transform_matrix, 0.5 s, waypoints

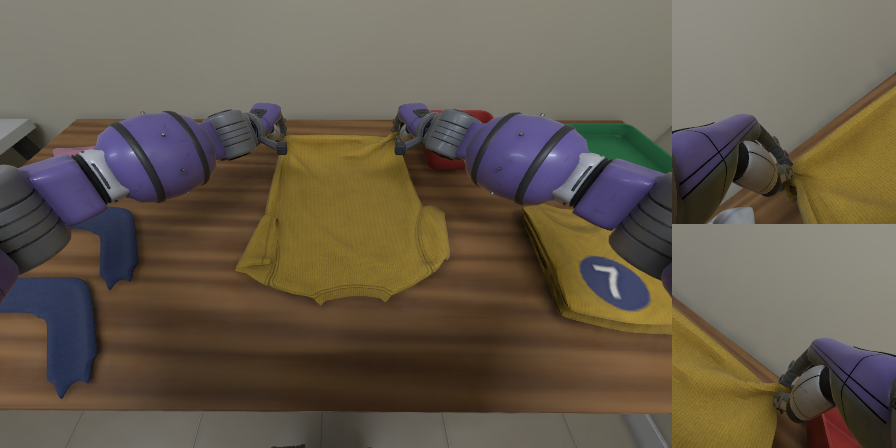R 757 -157 57, 46 7 -88, 88 13 47, 0, tips 19 47 122, 22 61 127, 4 48 122, -13 49 122. L 756 140 58, 46 -6 -88, -88 12 -47, 0, tips 19 -53 119, 21 -63 127, 5 -42 119, -13 -49 122. Base. Head 0 52. Camera 186 0 435, 62 0 -78, 0 -100 0
right matrix: -0.146 0.875 0.461 0.757 0.989 0.129 0.068 -0.157 0.000 0.466 -0.885 0.057; gripper: 0.000; thumb: 0.019 0.047 0.122; index: 0.022 0.061 0.127; middle: 0.004 0.048 0.122; ring: -0.013 0.049 0.122
left matrix: -0.133 -0.877 0.462 0.756 -0.991 0.119 -0.059 0.140 -0.004 -0.466 -0.885 0.058; gripper: 0.000; thumb: 0.019 -0.053 0.119; index: 0.021 -0.063 0.127; middle: 0.005 -0.042 0.119; ring: -0.013 -0.049 0.122
base: 0.000 0.000 0.000
head: 0.000 0.902

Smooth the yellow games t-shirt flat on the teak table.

right matrix: -0.144 0.874 0.464 0.751 0.990 0.127 0.067 -0.157 0.000 0.469 -0.883 0.030; thumb: 0.022 0.080 0.100; index: 0.019 0.030 0.112; middle: 0.005 0.043 0.119
left matrix: -0.131 -0.876 0.465 0.750 -0.991 0.117 -0.058 0.141 -0.004 -0.468 -0.884 0.030; thumb: 0.021 -0.079 0.101; index: 0.019 -0.030 0.112; middle: 0.005 -0.041 0.119
head: -0.002 0.902
